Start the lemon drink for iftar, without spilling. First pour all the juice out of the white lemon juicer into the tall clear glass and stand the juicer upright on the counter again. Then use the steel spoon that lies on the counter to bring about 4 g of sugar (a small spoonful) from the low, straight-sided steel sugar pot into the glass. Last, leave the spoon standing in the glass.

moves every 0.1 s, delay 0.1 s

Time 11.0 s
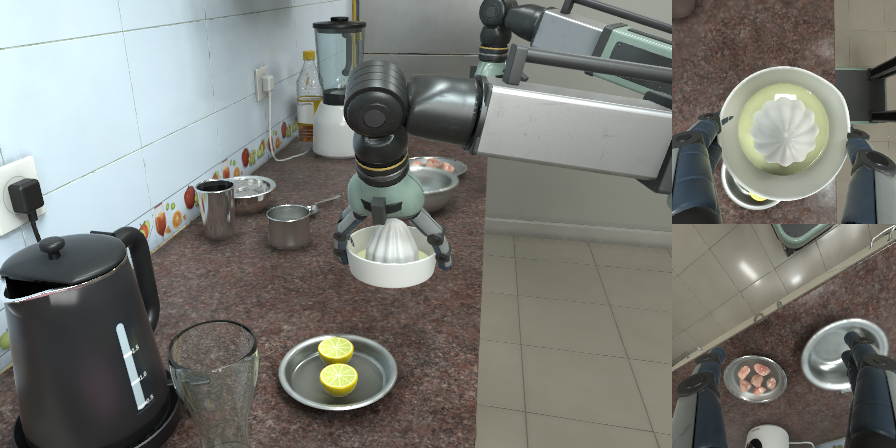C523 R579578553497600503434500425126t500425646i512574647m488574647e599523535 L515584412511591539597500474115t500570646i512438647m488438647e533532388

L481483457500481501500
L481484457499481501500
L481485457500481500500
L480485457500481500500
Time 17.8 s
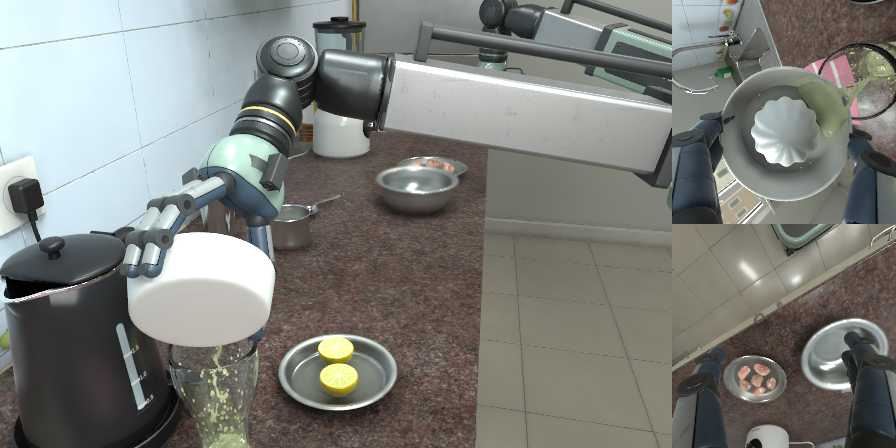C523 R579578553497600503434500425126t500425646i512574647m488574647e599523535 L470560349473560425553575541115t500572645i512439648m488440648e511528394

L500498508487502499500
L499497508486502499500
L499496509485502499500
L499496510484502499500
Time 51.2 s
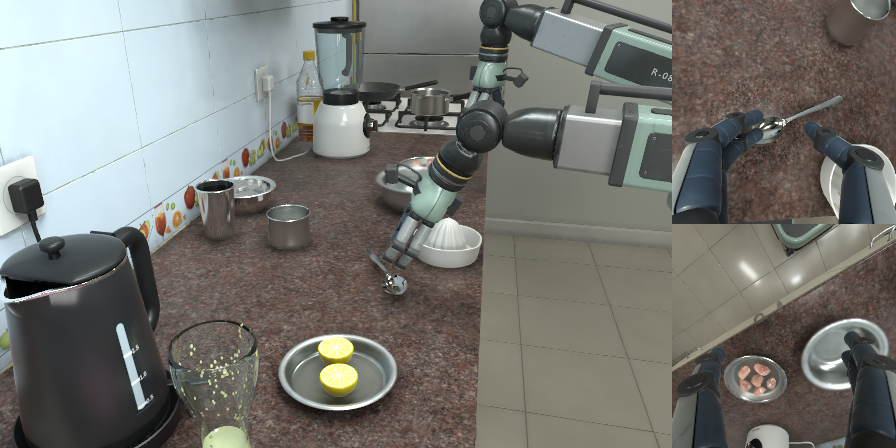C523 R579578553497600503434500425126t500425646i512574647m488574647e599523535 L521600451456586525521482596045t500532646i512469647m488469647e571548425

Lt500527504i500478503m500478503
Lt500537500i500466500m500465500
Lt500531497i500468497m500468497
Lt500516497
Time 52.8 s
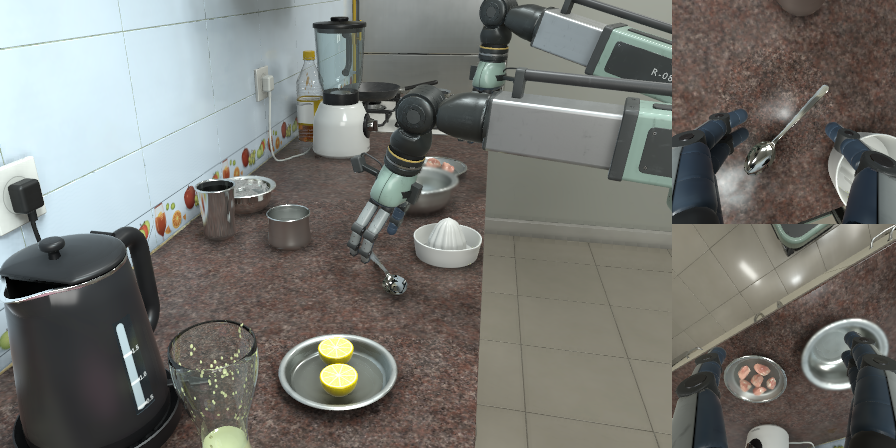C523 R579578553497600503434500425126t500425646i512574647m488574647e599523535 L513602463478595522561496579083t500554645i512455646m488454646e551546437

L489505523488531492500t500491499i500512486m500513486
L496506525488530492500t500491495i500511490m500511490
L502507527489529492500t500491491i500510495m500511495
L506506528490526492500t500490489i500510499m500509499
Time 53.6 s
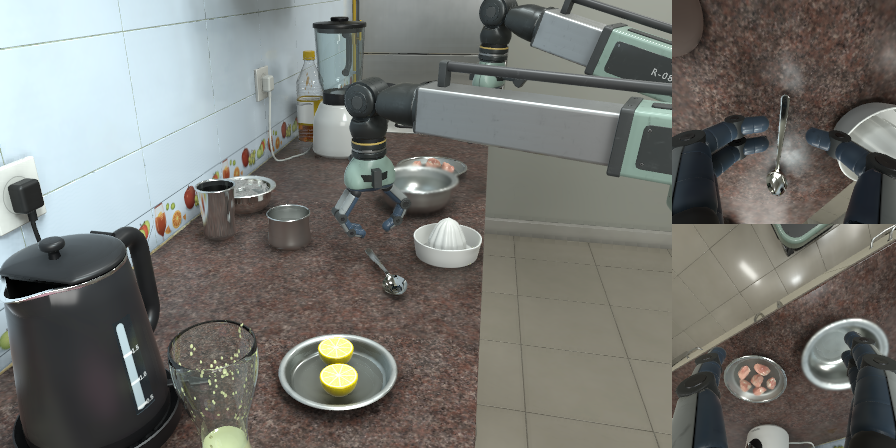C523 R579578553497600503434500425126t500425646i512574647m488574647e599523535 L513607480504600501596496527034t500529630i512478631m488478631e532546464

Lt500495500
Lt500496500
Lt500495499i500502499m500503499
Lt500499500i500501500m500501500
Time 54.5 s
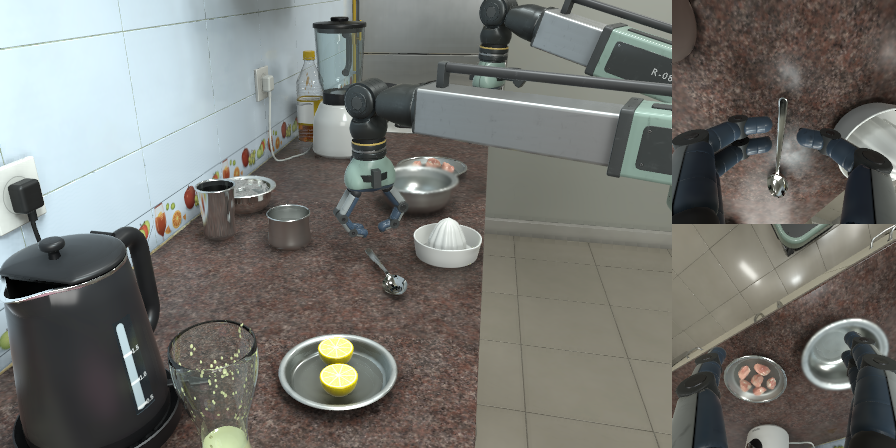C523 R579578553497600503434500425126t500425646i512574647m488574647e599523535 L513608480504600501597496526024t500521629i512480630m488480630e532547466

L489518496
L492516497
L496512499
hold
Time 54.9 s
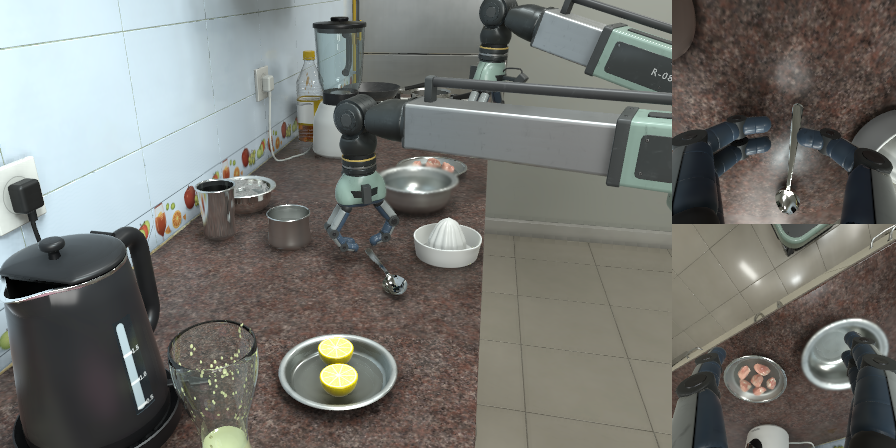C523 R579578553497600503434500425126t500425646i512574647m488574647e599523535 L509615479505600501597495526024t500521629i512480630m488480630e527553465

L500502500
hold
hold
hold
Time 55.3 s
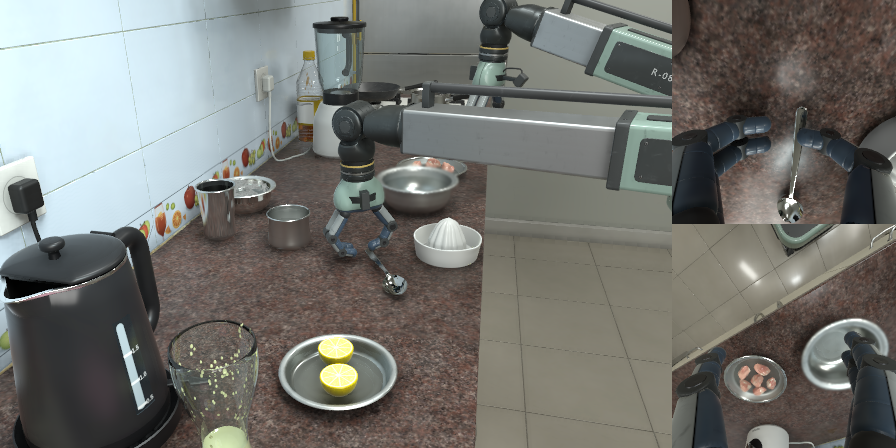C523 R579578553497600503434500425126t500425646i512574647m488574647e599523535 L509616479505600501597495526024t500521629i512480630m488480630e527555465

L500500499
L500502499
L500504499
L500504500
L500504500
L500505500
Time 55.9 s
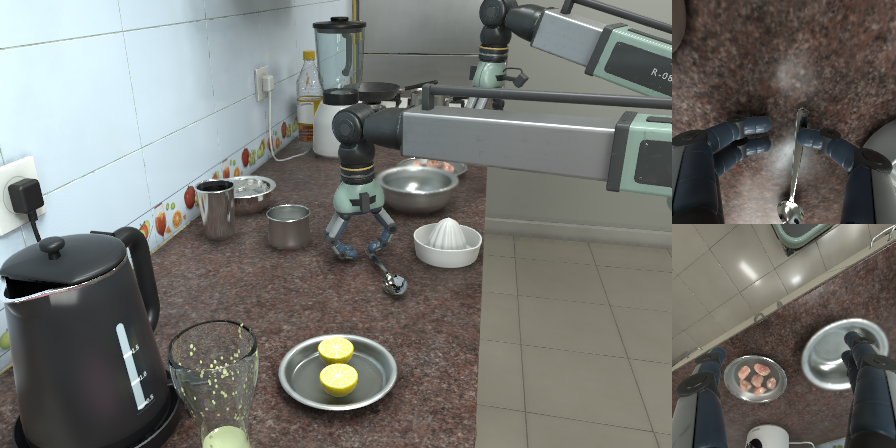C523 R579578553497600503434500425126t500425646i512574647m488574647e599523535 L509618479505600501597495526024t500521629i512480630m488480630e527556465

L500505499
L500505499
L500505499t500501501
L500499500
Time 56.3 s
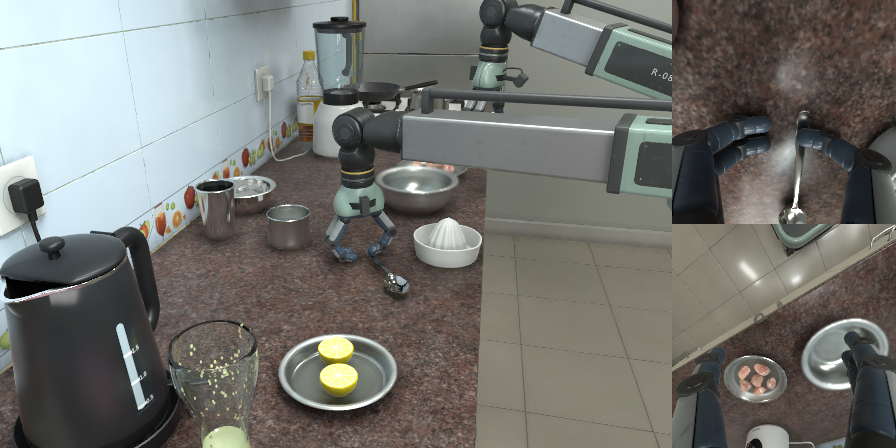C523 R579578553497600503434500425126t500425646i512574647m488574647e599523535 L509619479505600502597495526024t500521628i512480630m488480630e527557465

Li500500501
hold
Lt500501502
hold
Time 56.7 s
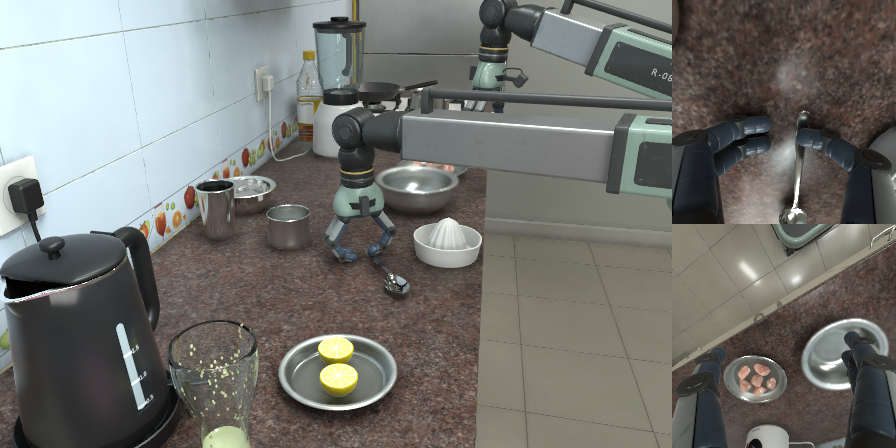C523 R579578553497600503434500425126t500425646i512574647m488574647e599523535 L509619479505600501597495526024t500521629i512480631m488480630e527557465

L500500499t500502502
L500500499
L500497499
L500494499
L500492499
L500491499t500500499
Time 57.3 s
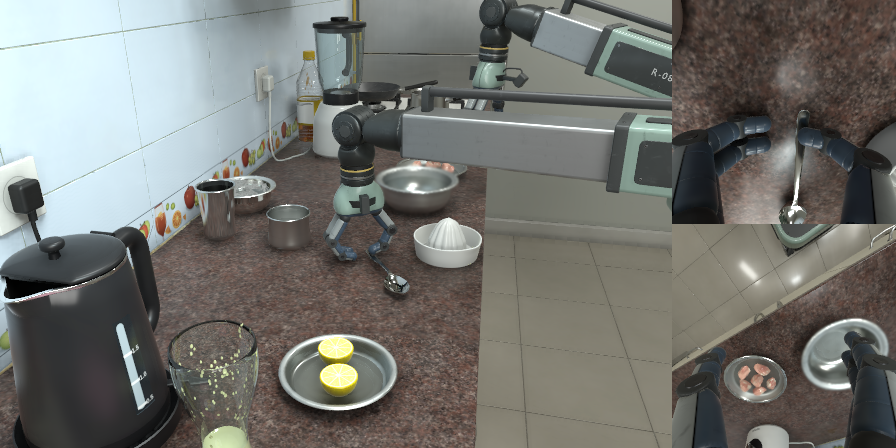C523 R579578553497600503434500425126t500425646i512574647m488574647e599523535 L509618479505600502597495526026t500522631i512480631m488480630e527556465

Lt500499499
hold
hold
hold
L506499502500500501500
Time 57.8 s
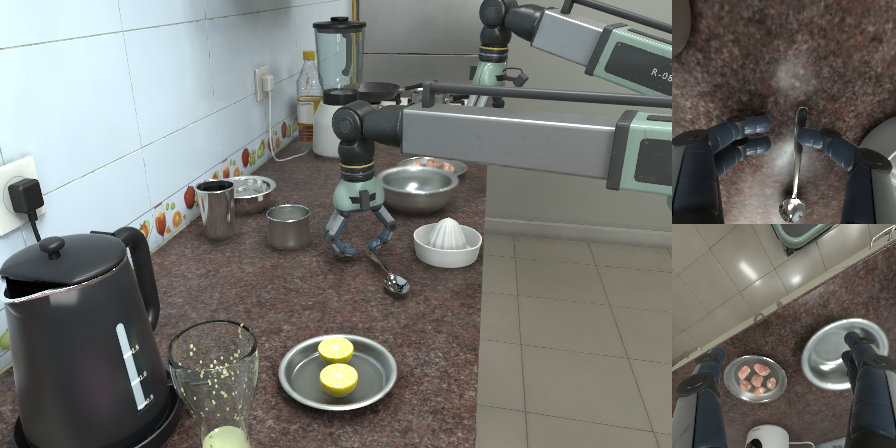C523 R579578553497600503434500425126t500425646i512574647m488574647e599523535 L509616479505600502597495526025t500522630i512480631m488480630e527555465

L512500504
L514502504
L512503503
L507503501
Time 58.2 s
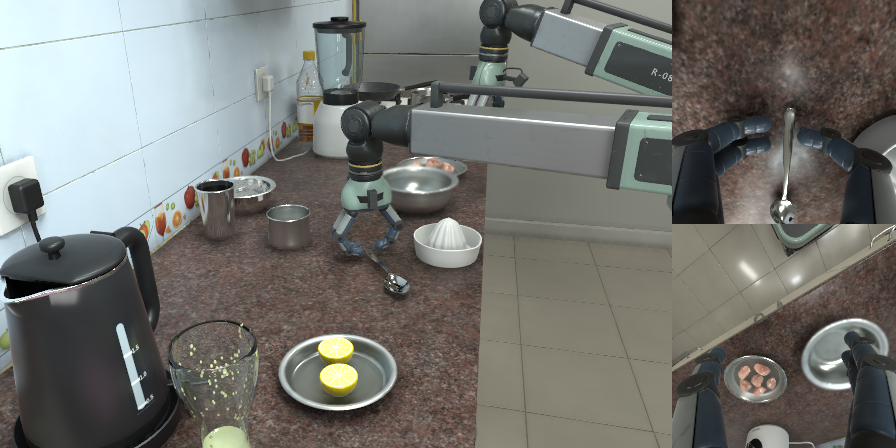C523 R579578553497600503434500425126t500425646i512574647m488574647e599523535 L512617480504600501597496526025t500522630i512480631m488480630e530555466

hold
hold
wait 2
L500501500
L500503500
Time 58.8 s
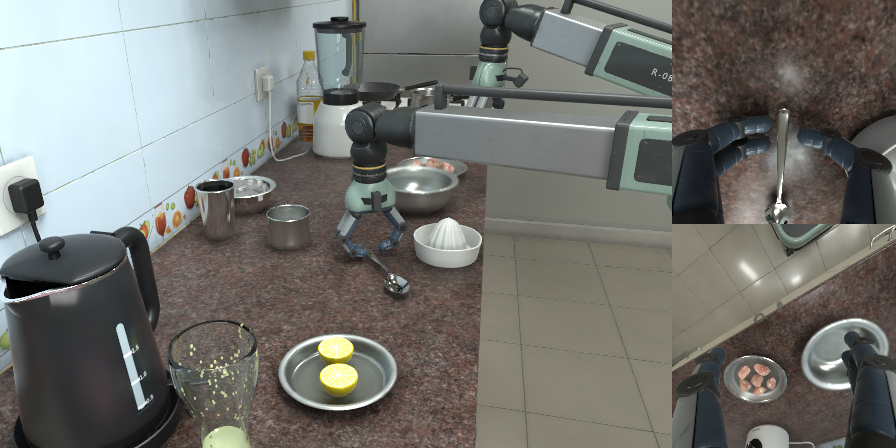C523 R579578553497600503434500425126t500425646i512574647m488574647e599523535 L514618480504600501597496526025t500522630i512480631m488480630e532556466

L500504500
L500505499
L500505499
L500505499
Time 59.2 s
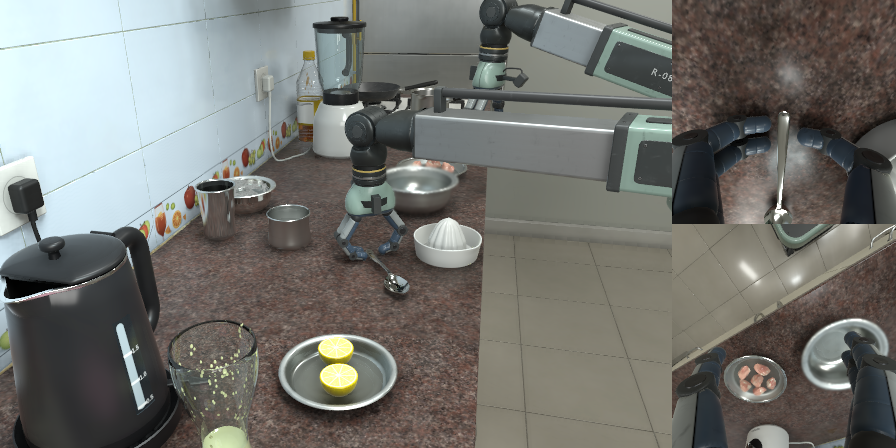C523 R579578553497600503434500425126t500425646i512574647m488574647e599523535 L513619481504600501597496526025t500522630i512480630m488480630e532557466

L500499499
Li500499501m500499501
hold
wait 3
Lt500495500i500504501m500505501
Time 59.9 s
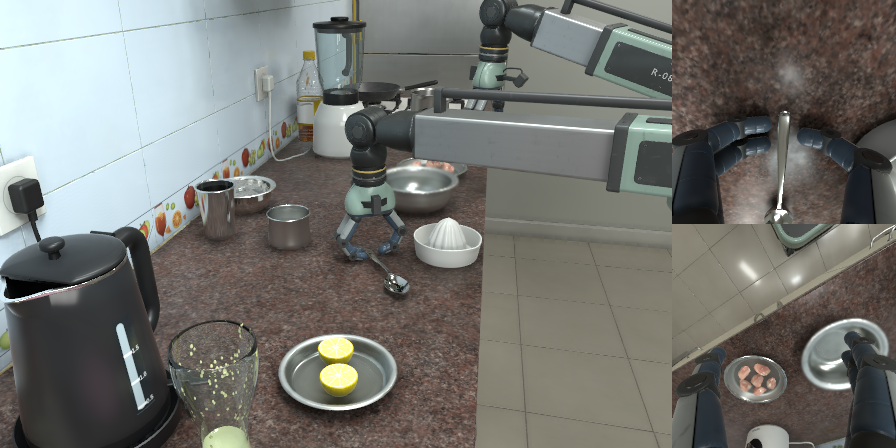C523 R579578553497600503434500425126t500425646i512574647m488574647e599523535 L513619480504600501597496526025t500522630i512480630m488480630e532557466

Li500505500m500505500
Lt500495500i500505500m500505500
Lt500497500i500505500m500505500
Lt500497500i500505500m500505500
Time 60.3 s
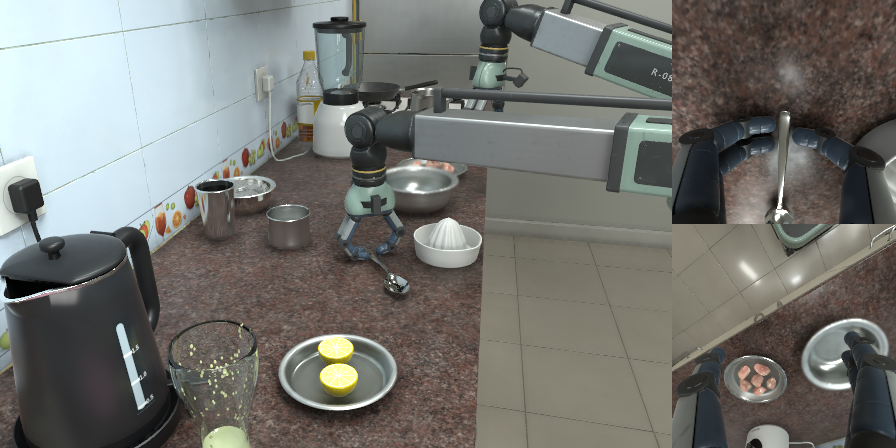C523 R579578553497600503434500425126t500425646i512574647m488574647e599523535 L513619480504600501597496526015t500516630i512485631m488484631e532557466

Lt500497500i500505500m500505500
Lt500496500i500505500m500505500
Lt500496500i500505500m500505500
Lt500501499i500502500m500501500
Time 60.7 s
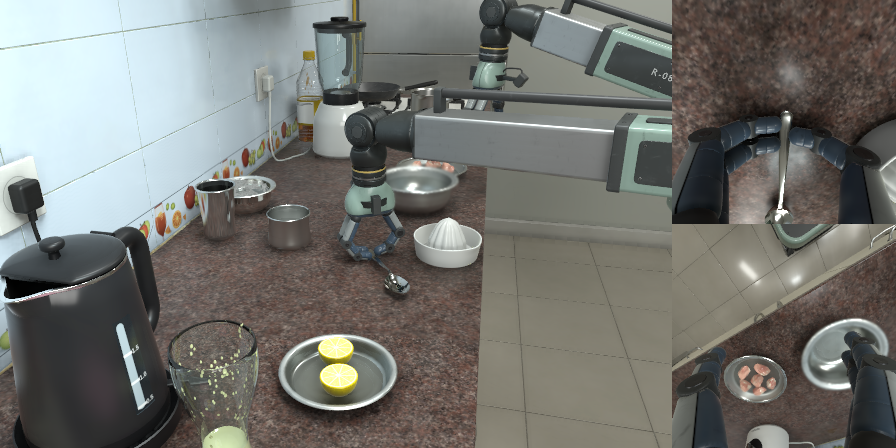C523 R579578553497600503434500425126t500425646i512574647m488574647e599523535 L513619480504600501597496526006t500513631i512490631m488490631e532557466

Lt500496496i500504498m500503498
Lt500497497i500502498m500502498
Lt500495498i500502499m500503499
hold
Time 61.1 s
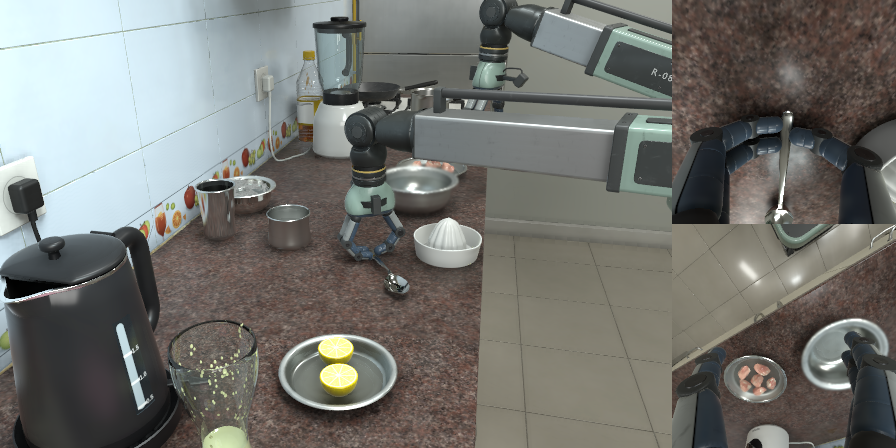C523 R579578553497600503434500425126t500425646i512574647m488574647e599523535 L513619480504600501597496526006t500514630i512491631m488491630e532557466

hold
Lt500498498i500501499m500501499
Lt500500499i500500499m500500499
Lt500503500i500498500m500498500
Lt500505500i500495500m500496500
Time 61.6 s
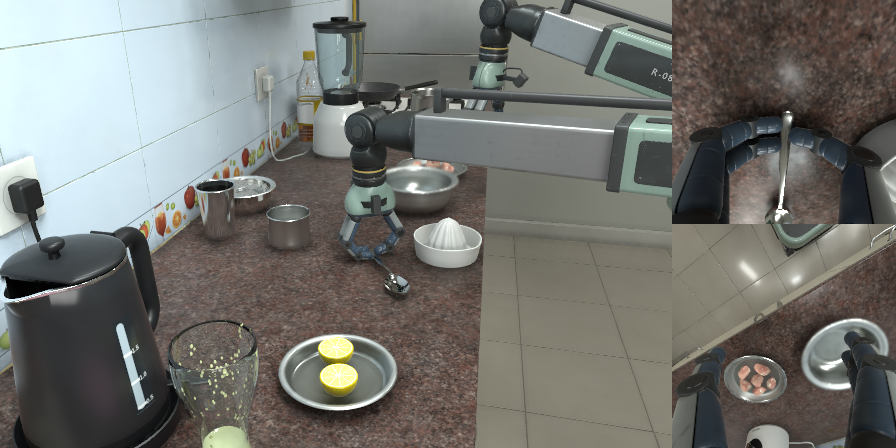C523 R579578553497600503434500425126t500425646i512574647m488574647e599523535 L513619480504600501597496526006t500514630i512491630m488490630e532557466

Lt500509500i500490500m500490500
Lt500506499i500489500m500491500
Lt500503499i500493500
hold
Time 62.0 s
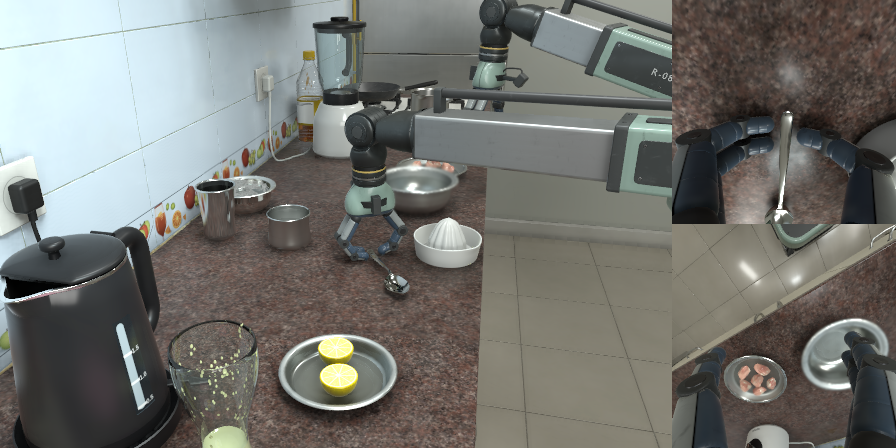C523 R579578553497600503434500425126t500425646i512574647m488574647e599523535 L513619480504600501597496526023t500522629i512481630m488482630e532557466

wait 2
L501499500
L502497500
Lt500499500i500501500
hold
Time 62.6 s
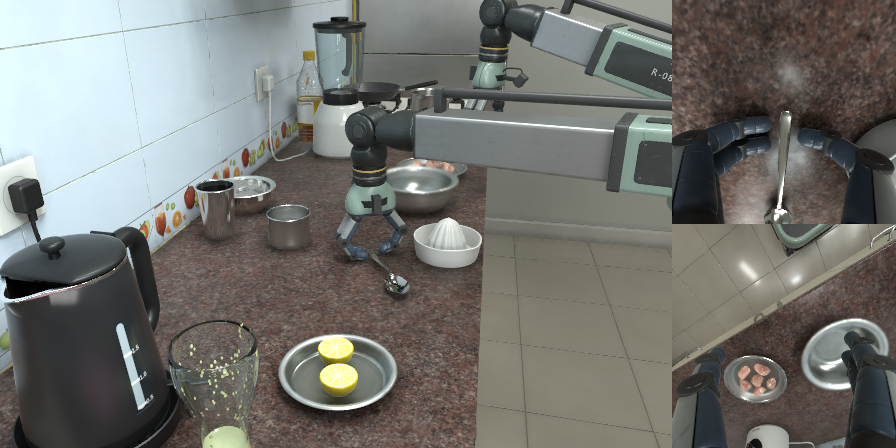C523 R579578553497600503434500425126t500425646i512574647m488574647e599523535 L514619481504600501597496526025t500522629i512479630m488480630e532557466

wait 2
L500500500
L500502500
L500504500
L500504499
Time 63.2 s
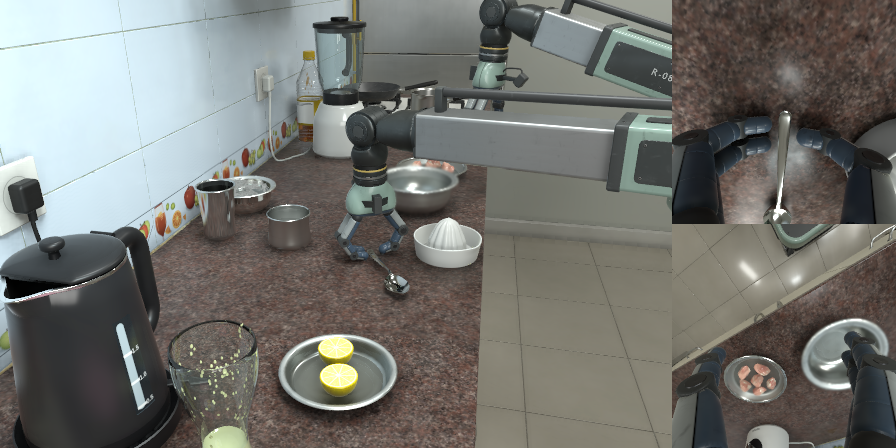C523 R579578553497600503434500425126t500425646i512574647m488574647e599523535 L514619481504600501597496526023t500521629i512480630m488480630e532557466

L500499499i500499501
hold
Lm500499501
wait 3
Lt500495500i500504500m500504500
Li500505500m500505500
Li500505500
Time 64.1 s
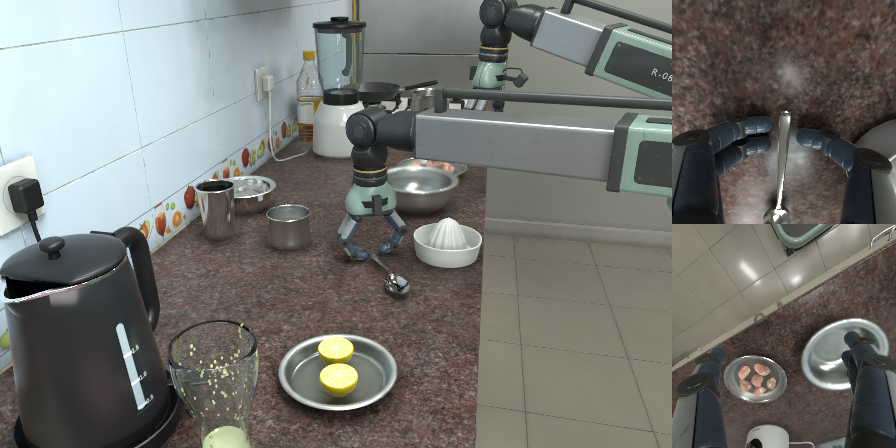C523 R579578553497600503434500425126t500425646i512574647m488574647e599523535 L514619481504600501597496526022t500520629i512481631m488481630e532557466

Lt500497500i500505500m500505500
Li500505500m500505500
Lt500497500i500505500m500505500
Lt500497500i500505500m500505500
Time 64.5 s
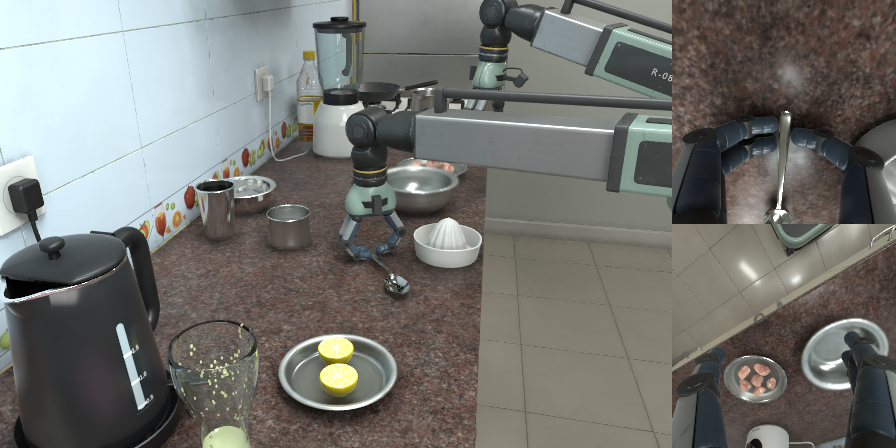C523 R579578553497600503434500425126t500425646i512574647m488574647e599523535 L514619481504600501597496526011t500515629i512487630m488487630e532557466

Lt500496500i500505500m500505500
Lt500499499i500501499m500501499
L501500500t500493495i500506496m500505497
Lt500487491i500510493m500509494
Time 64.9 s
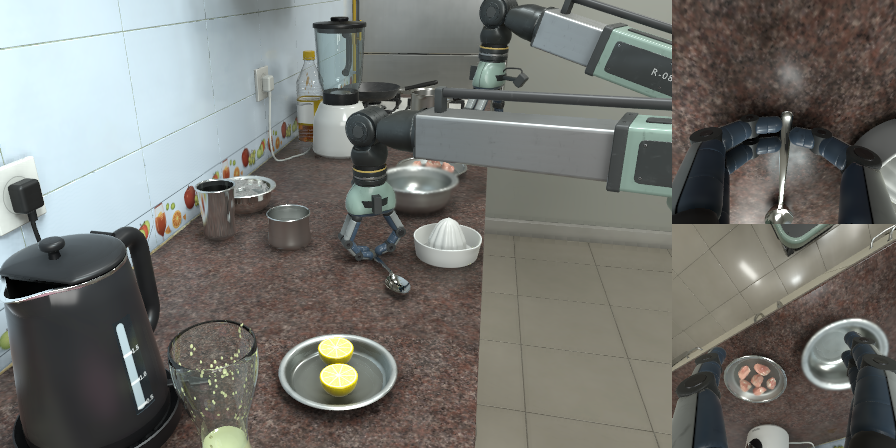C523 R579578553497600503434500425126t500425646i512574647m488574647e599523535 L514619481504600501597496526006t500514630i512490631m488490631e532557466

Lt500485489i500512492m500511493
L500500500m500511494
Lt500484488i500513493m500511494
Lt500483488i500512495m500510496
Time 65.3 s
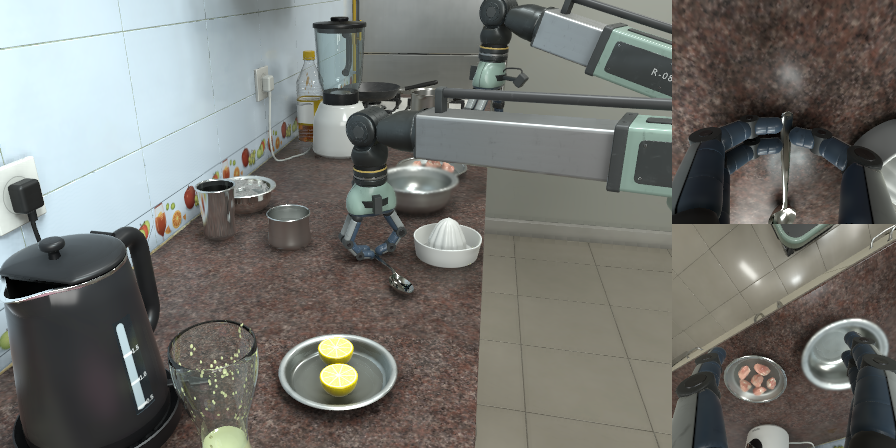C523 R579578553497600503434500425126t500425646i512574647m488574647e599523535 L514619481504600501597496526005t500514630i512491629m488492629e532557466

Lt500483487m500509496
Li500509497m500506498
Lt500482485i500507499m500504500
L500501499t500484488i500507500m500505500
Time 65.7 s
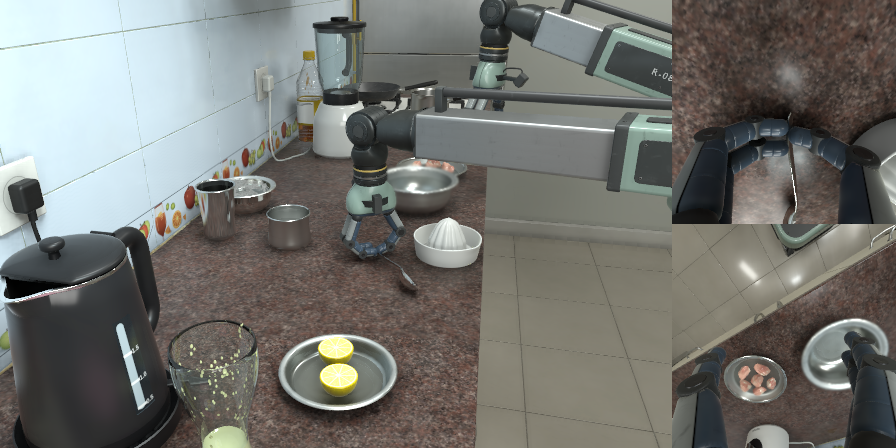C523 R579578553497600503434500425126t500425646i512574647m488574647e599523535 L514619481504600501597496526000t500511629i512496626m488497626e532557466

Li500510497m500507498
L500498499t500487491i500511496m500509497
L500492500t500486490i500512495m500509496
L500485499
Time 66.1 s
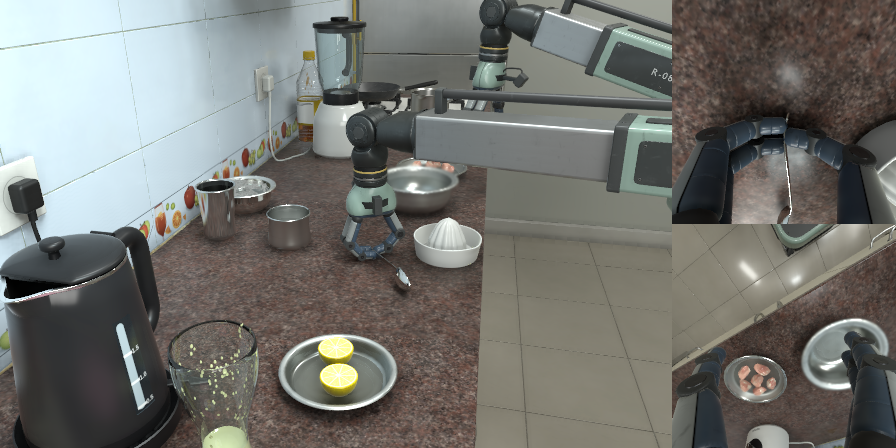C523 R579578553497600503434500425126t500425646i512574647m488574647e599523535 L514620481504600501597496526000t500508628i512495629m488496629e532557466

L500477499500501500500
L500472499
L500470499498504501500
L500473497496508501500
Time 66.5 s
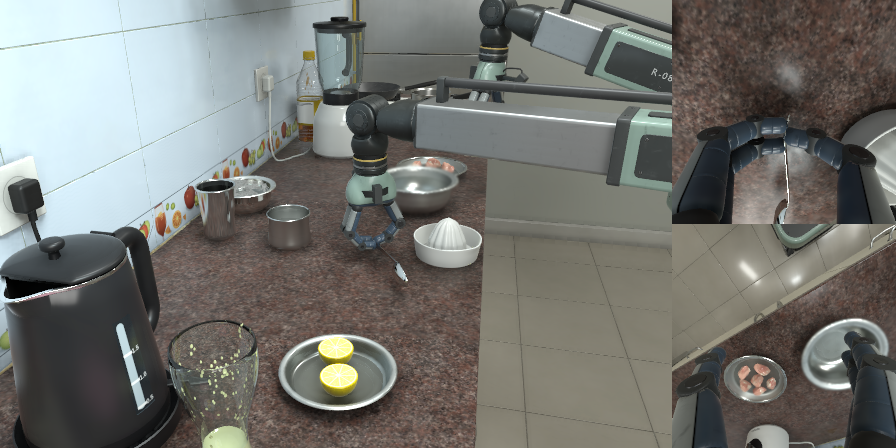C523 R579578553497600503434500425126t500425646i512574647m488574647e599523535 L514613481504600501597496525000t500508629i512495630m488496630e532552466

L500479496493515502500
L499485494491521503500
L499489493489525503500
L498491492488526503500
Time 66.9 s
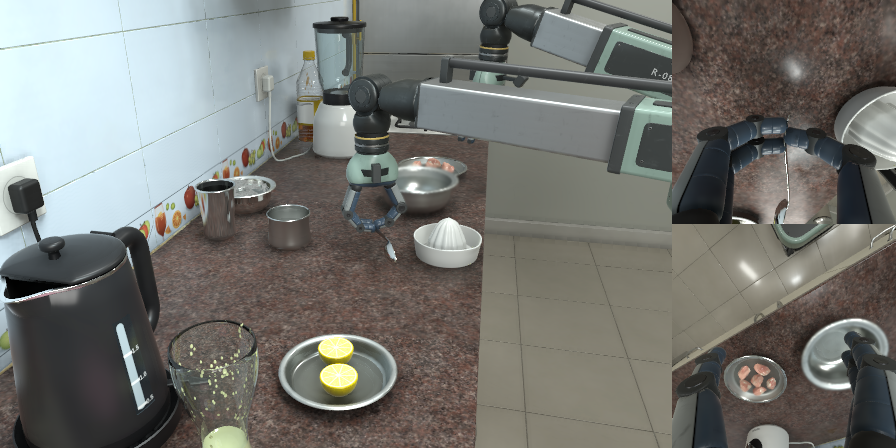C523 R579578553497600503434500425126t500425646i512574647m488574647e599523535 L514605479501600494600499510000t500508629i512495630m488496630e534545469

L498492493487526502500
L498493493487526501500
L497493493487526501500
L496492492487526501500
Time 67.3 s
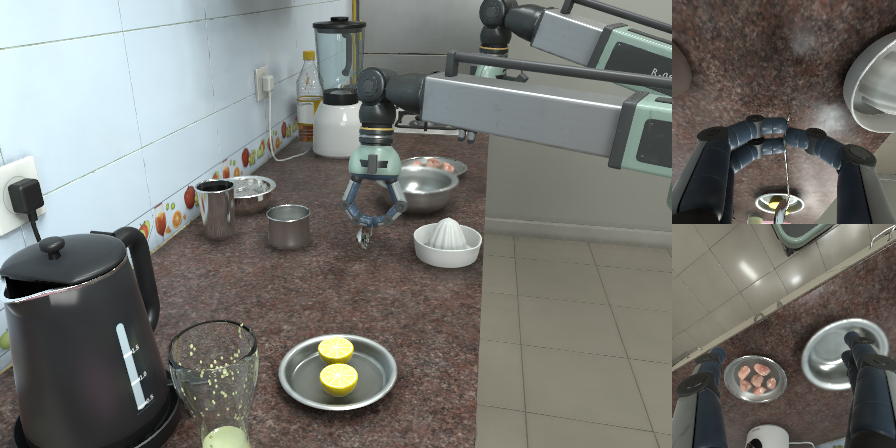C523 R579578553497600503434500425126t500425646i512574647m488574647e599523535 L513602476494598480597501477000t500508629i512495630m488496630e537544474

L496492493486526500500
L495492493485525499500
L495492493485525499500
L494492493485525498500
